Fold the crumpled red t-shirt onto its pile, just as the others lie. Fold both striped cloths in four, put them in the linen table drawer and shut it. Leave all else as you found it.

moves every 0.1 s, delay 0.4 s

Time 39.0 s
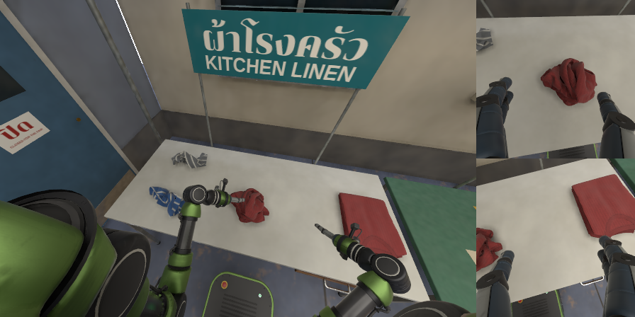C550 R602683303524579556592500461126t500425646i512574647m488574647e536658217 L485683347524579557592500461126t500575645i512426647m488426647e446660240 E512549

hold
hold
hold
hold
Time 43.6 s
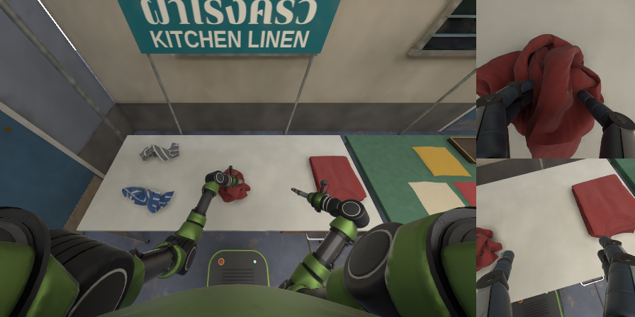C556 R585681324512579560598500481126t500425646i512574647m488574647e538657226 L490728363503590542600500492065t500541646i512460647m488460647e448658259 E500555

Lt500495500i500505500m500505500
Lt500495500i500505500m500505500
Lt500495500i500506500m500506500
Lt500494500i500506500m500506500
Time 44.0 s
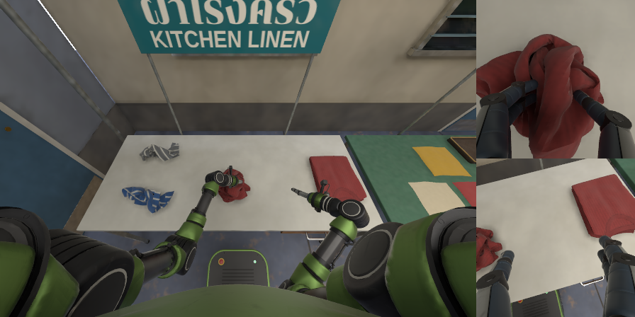C556 R585681324512579560598500481126t500425646i512574647m488574647e538657226 L490728363503590542600500492053t500535646i512466647m488465647e448658259 E500555

Lt500494500i500506500m500506500
Lt500494500i500506500m500506500
Lt500494500i500506500m500506500
Lt500494500i500506500m500506500
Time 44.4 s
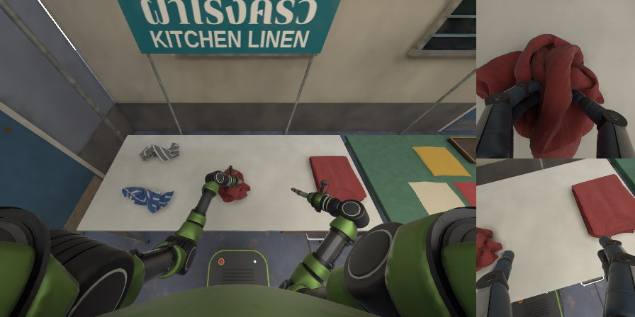C556 R585681324512579560598500481126t500425646i512574647m488574647e538657226 L490728363503590542600500492042t500530646i512472647m488471647e448658259 E500555

Lt500494500i500506500m500506500
Lt500494500i500506500m500506500
Lt500494500i500506500m500506500
Lt500494499i500506499m500506499
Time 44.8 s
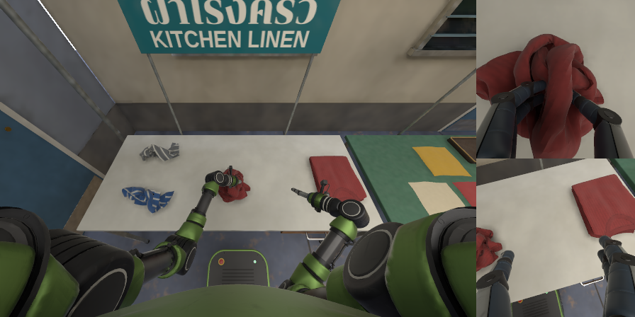C556 R585681324512579560598500481126t500425646i512574647m488574647e538657226 L490728363503590542600500492028t500523646i512478647m488478647e448658259 E500555

Lt500493499i500507499m500506499
Lt500494499i500506499m500506499
Lt500494500i500506500m500505500
Lt500499500i500506500m500506500
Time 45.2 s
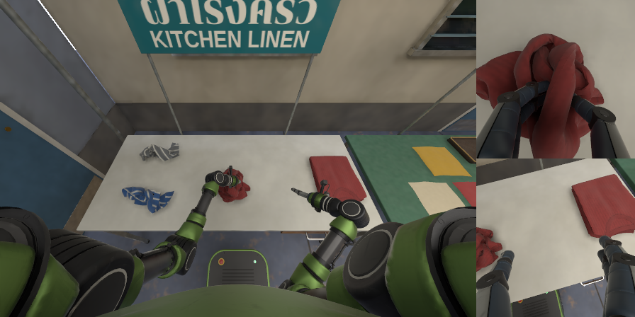C556 R585681324512579560598500481126t500425646i512574647m488574647e538657226 L490728363503590542600500492015t500516646i512485647m488485647e448658259 E500555

Lt500499499i500507499m500506499
Li500508499m500508499
Li500508499m500508499
Li500508499m500508499
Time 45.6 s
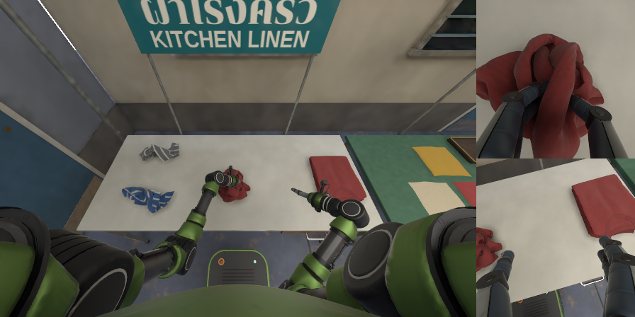C556 R585681324512579560598500481126t500425646i512574647m488574647e538657226 L490728363503590542600500492007t500513647i512489647m488489647e448658259 E500555

Lt500490497i500508497m500507497
Lt500477489i500517491m500516491
Lt500466481i500525485m500525486
Lt500463477i500528482m500527483
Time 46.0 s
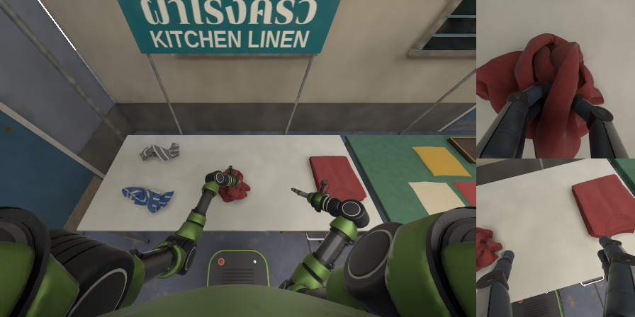C556 R585681324512579560598500481126t500425646i512574647m488574647e538657226 L490728363503590542600500492006t500516647i512493648m488492648e448658259 E500555

Lt500464478i500528483m500527484
hold
hold
hold
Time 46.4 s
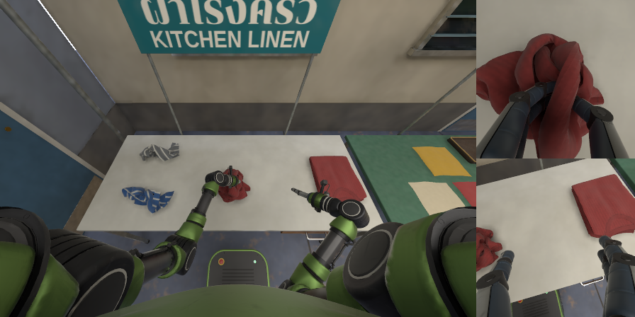C556 R585681324512579560598500481126t500425646i512574647m488574647e538657226 L490728363503590542600500492003t500515646i512496648m488495647e448658259 E500555

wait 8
L499494499
L499487500501501500500
L499475500503501500500
L499463501504501499500
L498450500505502499500
L498441501506502499500
L497435501507502499500
L498434501507502499500
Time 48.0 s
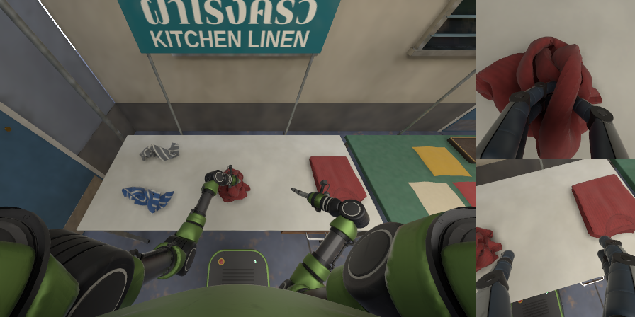C556 R585681324512579560598500481126t500425646i512574647m488574647e538656226 L490725363504590543600500491003t500515646i512496648m488495647e448658258 E500555

L497433501507502500500
L497433502508502500500
L497433502509502499500
L497433503509502499500
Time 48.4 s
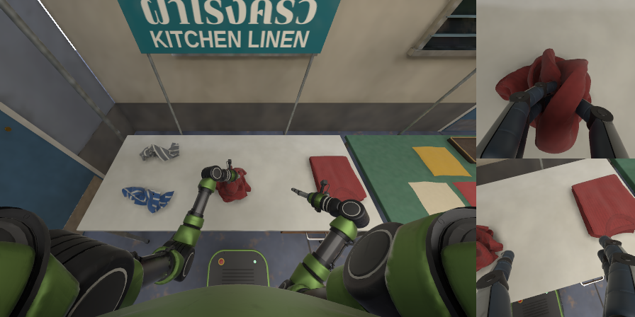C556 R585681324512579560598500481126t500425646i512574647m488574647e538657226 L490708364506587549599500489003t500515646i512496648m488495647e447659255 E500555

L497433504510502498500
L497433505511502498500
L497433505511502498500
L496433505512502498500
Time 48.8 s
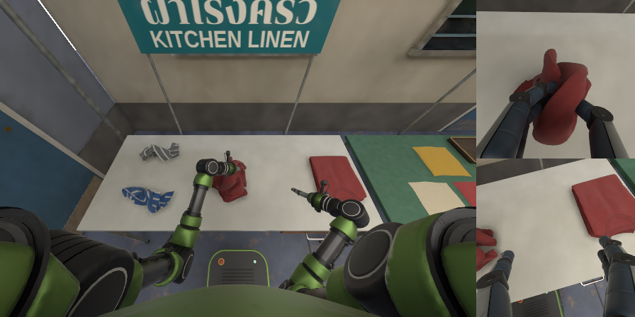C556 R585681324512579560598500481126t500425646i512574647m488574647e538657226 L489687364507583556599500487003t500515646i512496648m488495647e446659254 E500555

L496433505512502498500
L496433506512502498500
L496434505512502498500
L496434506512501498500
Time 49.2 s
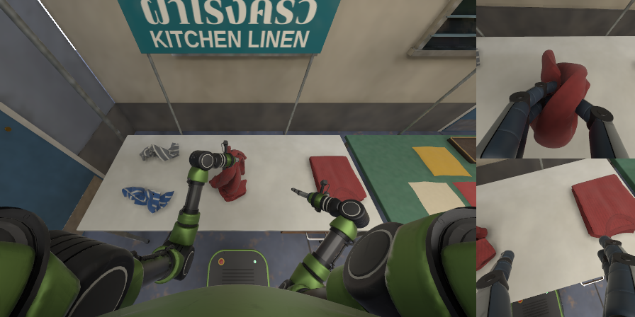C556 R585681324512579560598500481126t500425646i512574647m488574647e538657226 L488666366510576564599500485002t500515646i512496648m488495647e447659256 E500555

L496434505512501498500
L496434506512501498500
L496433506512502498500
L496434506512502498500
